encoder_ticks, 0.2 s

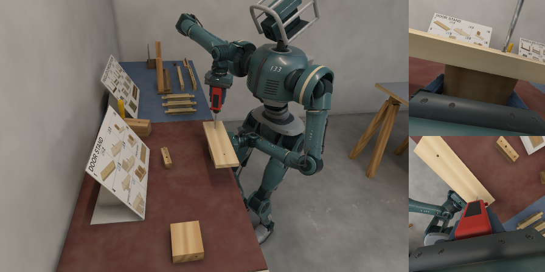R joints 125 29 -103 121 -61 80 -126, 323 -69 290, 1 -1 -100, 52 -85 1, 42. L joints 20 25 -88 110 -73 -58 95, 352 -58 71, 87 -49 1, -49 -87 0, 100. Torso joints 388. Base. Camera 1023 692 822, -52 -63 -58, -78 62 3
3475,2378,876,3421,1352,2957,612,42,2273,2330,1042,3297,1222,1391,3132,100,388,0,0,2048

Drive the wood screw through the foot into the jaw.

3463,2380,862,3431,1334,2935,627,32,2272,2330,1040,3289,1217,1391,3138,90,386,0,0,2048
